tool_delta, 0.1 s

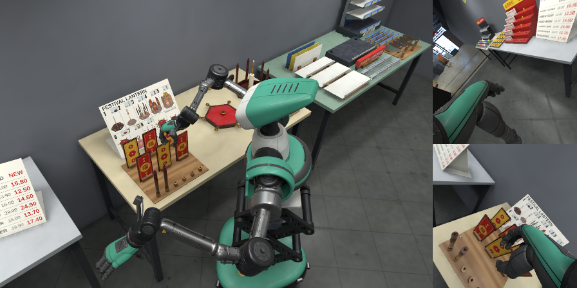R -183 1068 1104, 1 100 1, -88 1 47, 31, tips 15 24 125, 24 70 126, 6 70 126, -10 40 66, -21 39 60. L -264 993 495, -1 100 0, 94 1 34, 96, tips 15 12 123, 21 -106 124, 4 -106 125, -13 -107 122, -28 -104 102. Base. Camera 1323, 2 69 72, 100 -3 0

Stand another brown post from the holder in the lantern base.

R551492515500501494499t500500500i500500500m500500500r500500500l500500500 L500500500500500500500 B500500500
